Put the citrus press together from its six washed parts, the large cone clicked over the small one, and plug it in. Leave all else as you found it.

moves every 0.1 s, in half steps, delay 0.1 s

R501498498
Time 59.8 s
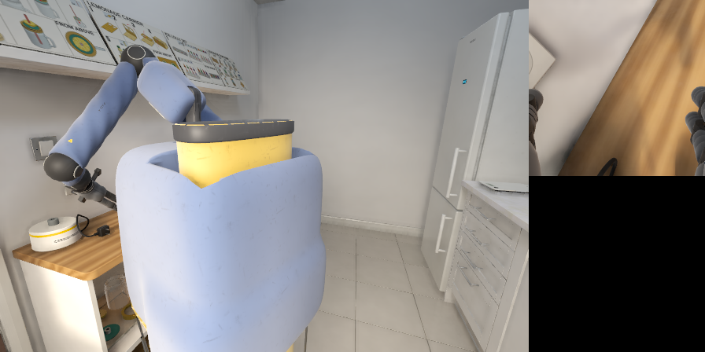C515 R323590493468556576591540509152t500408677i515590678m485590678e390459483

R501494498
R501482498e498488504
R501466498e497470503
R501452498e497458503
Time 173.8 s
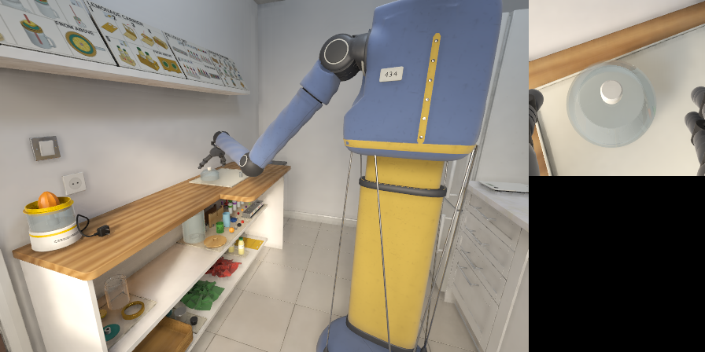C515 R406594672458579545573500568152t500409677i515589678m485589678e487559528

hold
R498508499
R492528503e495494506
R487546505
R488552508
R490548508
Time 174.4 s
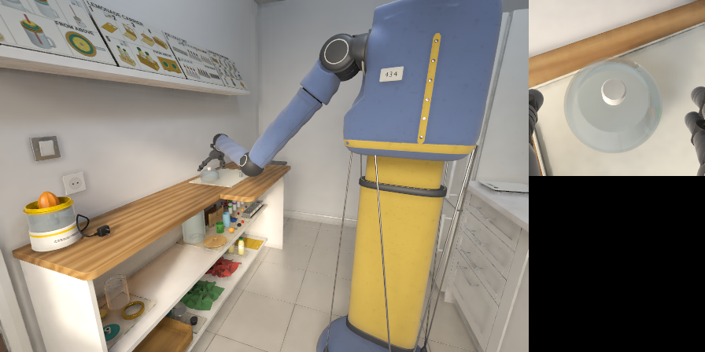C515 R404601673458579545573500568152t500409677i515589678m485589678e486558529

R493540506
R496532505
R498526504
R501516503
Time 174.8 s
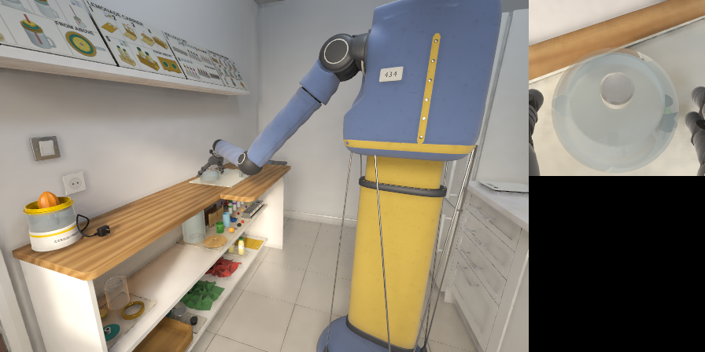C515 R402610675458579545573500568152t500409677i515589678m485589678e484557529

R502506501
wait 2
Rt500504500i500495500m500495500
Rt500505500i500494500
R500496500t500505500i500495500m500495500
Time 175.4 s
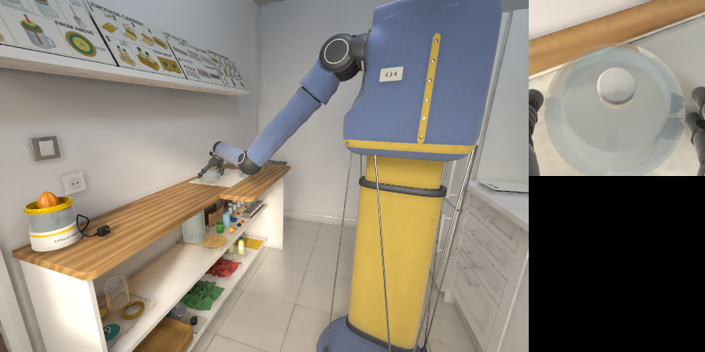C515 R402612675458579545573500568152t500411677i515586678m485586678e484557529

Rt500504500i500495500m500495500
Rt500504500i500495500m500495500
Ri500495500m500495500
Rt500503500i500495500m500496500
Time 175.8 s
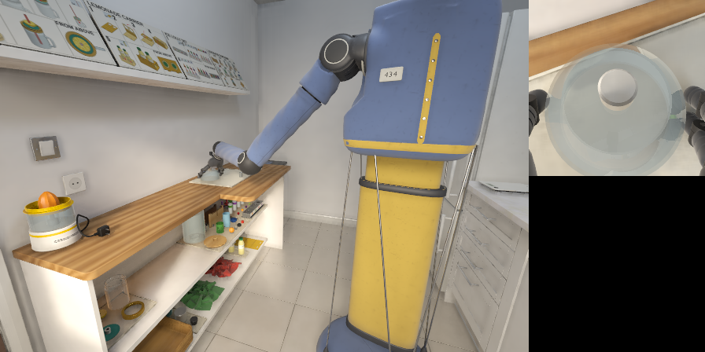C515 R402612675458579545573500568139t500417677i515579678m485579678e484557529

Rt500503500i500495500m500496500
Rt500503500i500495500m500496500
Rt500500499i500501500m500496500
Rt500502501i500499501m500499501
Rt500507502i500495501m500497501
Rt500512503i500491502m500493502
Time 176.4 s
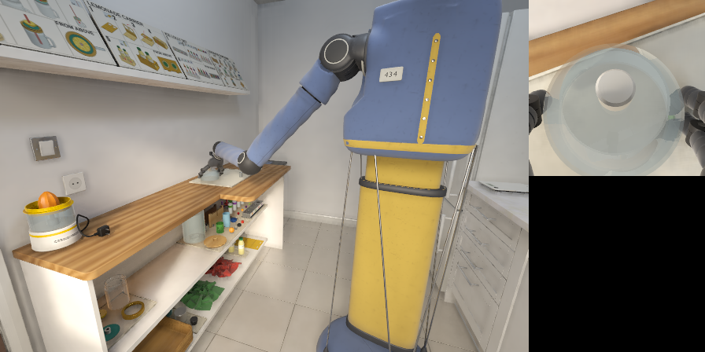C515 R402612675458579545573500568132t500420677i515575679m485575679e484557529

hold
Rt500511502i500491501m500491501
hold
hold
Ri500491501
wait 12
R503472499
R502446496
R496432485
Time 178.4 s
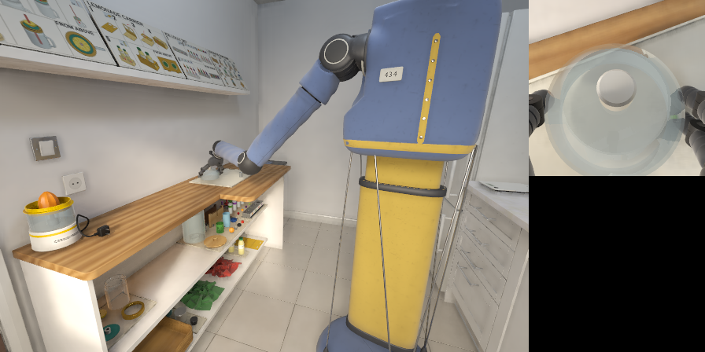C515 R401607675458579545573500568132t500420677i515575678m485575678e484557529

R491438467500498500500
R478452442500492500500
R467466417500486500500
R460472400500482500500
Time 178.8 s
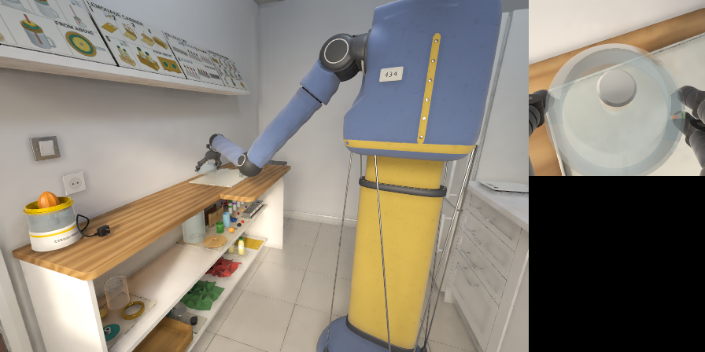C515 R397597663456579543570500572132t500421677i515575678m485575678e485559523

R456474390500480500500
R453474386500482500500
R453474386498482499500e508514458
R452472388498482499500e508512462
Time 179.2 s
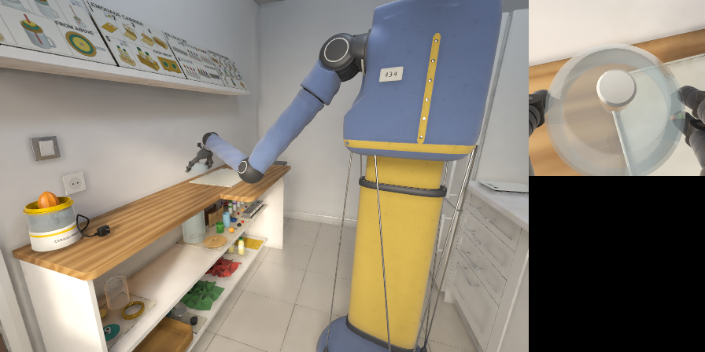C515 R386592639451579537560499580132t500420677i515575678m485575678e487564511

R452472388497480501500e503508460
R453472386497480501500
R453472386499480502500
R453472386499482502500
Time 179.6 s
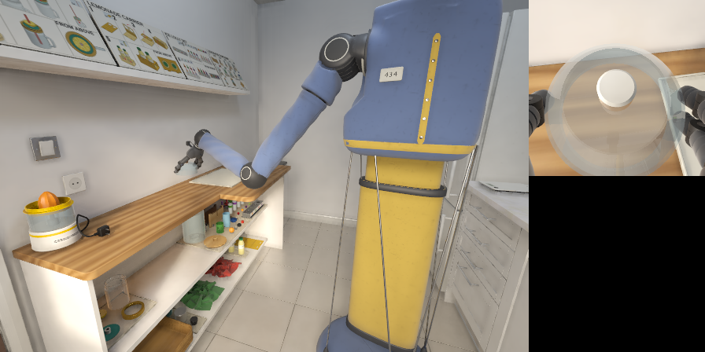C515 R376586615446579530549500587132t500421677i515575678m485575678e490567502

R454472385497482501500
R453470386498482499500
R452472388498480499500
R453470391499480502500
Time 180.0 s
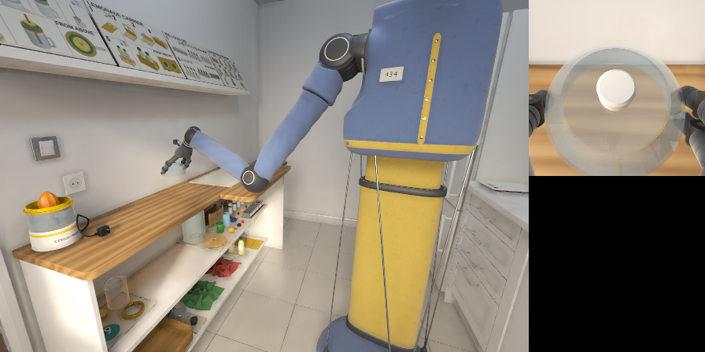C515 R365581591443579523537500593132t500421677i515575678m485575678e491568496

R453470386499480502500
R453470386499482502500
R455470387497482501500
R454470389497482501500
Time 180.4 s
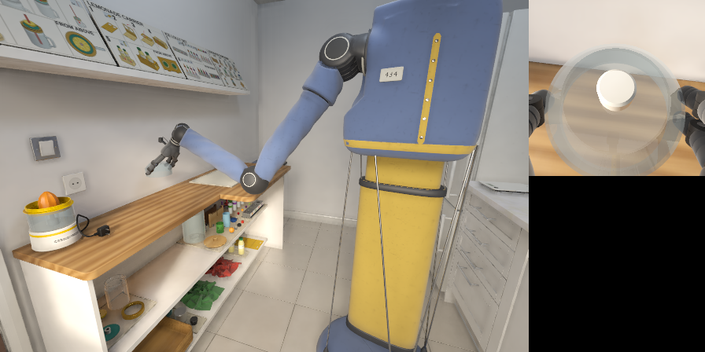C515 R354576566440579515525500597132t500420677i515575678m485575678e490567490

R452472388497480501500
R453470386499480502500
R453470386499482502500
R456470390500482500500
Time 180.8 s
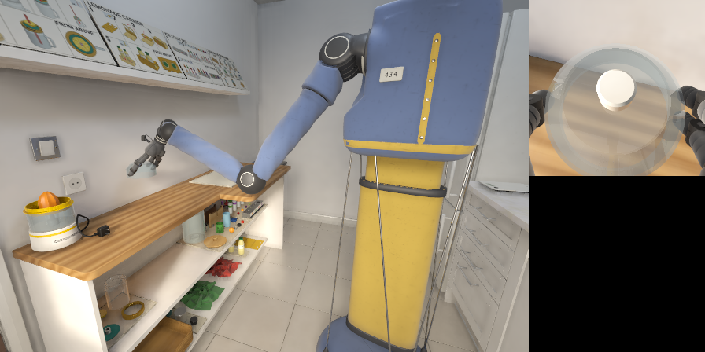C515 R343571542439579507512500599132t500420677i515575678m485575678e487565483

R454468389498482499500
R454470389497482501500
R454470389499480502500
R455472387499476502500
